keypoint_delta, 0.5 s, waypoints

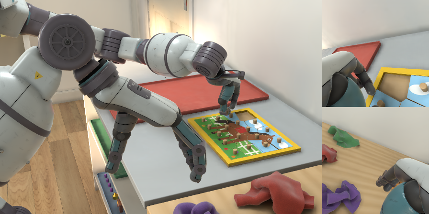R -30 391 636, 0 100 0, 99 0 -12, 119, tips 21 -14 152, 30 130 154, 6 130 155. L 203 620 1337, 2 100 4, -46 4 -89, 11, tips 24 -35 134, 26 -78 135, 9 -55 82. Base. Camera 654, -2 41 91, 100 4 0

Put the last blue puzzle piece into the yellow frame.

R500500500 L336483606502500503500500494t500498499i500499500m500501511 B500500500
